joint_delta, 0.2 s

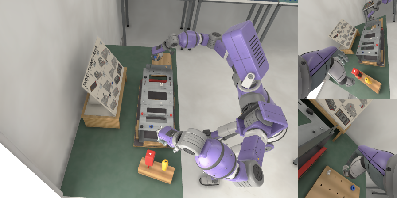R joints 86 74 -54 93 60 -63 18, 561 -459 140, 0 -19 -98, 100 -2 0, 4, tips 15 34 124, 15 62 125, 7 44 63, -10 42 56. L joints 137 67 -70 79 110 -95 -26, 498 353 393, 0 0 -100, -68 73 0, 60, tips 15 -9 124, 24 -84 125, 6 -84 125, -10 -40 66. Torso joints 406. Base. Camera 580 769 1211, 1 -62 -78, -100 -5 3

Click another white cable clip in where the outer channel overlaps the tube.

R544484520550494405536496t501513496i502487496m500500500r500500500 L500500500499500500500501t500500500i500500500m500500500r500500500 B500500500
